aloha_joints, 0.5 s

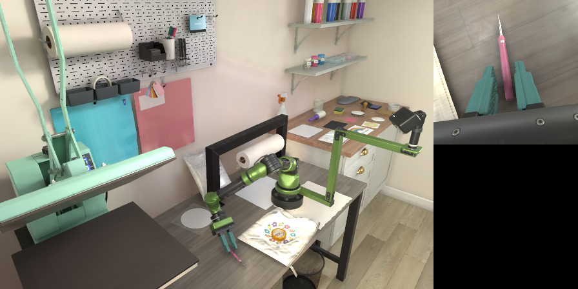R joints -20 61 -48 93 -57 -103 -108, 490 46 785, 18 70 -69, 97 -24 0, 26. Camera 1216 735 1721, -63 -66 -41, -71 70 -2
[-0.340, 1.058, -0.840, 1.630, -0.993, -1.799, -1.880, 0.27]

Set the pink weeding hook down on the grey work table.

[-0.716, 1.148, -1.152, 1.546, -1.319, -1.576, -1.583, 0.27]
